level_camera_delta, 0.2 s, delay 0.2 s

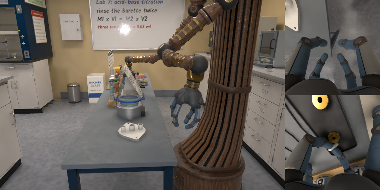R -146 515 2093, 0 100 0, -95 0 -31, 6, tips 0 -12 163, 132 0 168, 0 13 163, -131 0 169. L 183 398 887, -20 98 8, 73 9 67, 50, tips 0 35 179, 34 0 179, 0 -34 179, -34 0 179. Base. Camera 522, 0 28 96, 100 1 0

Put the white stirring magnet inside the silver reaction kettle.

R500485502500500500494t500503498i490500506m500494497r510500505 L500500500500500500501i500500500m500500500r500500500 B500500500
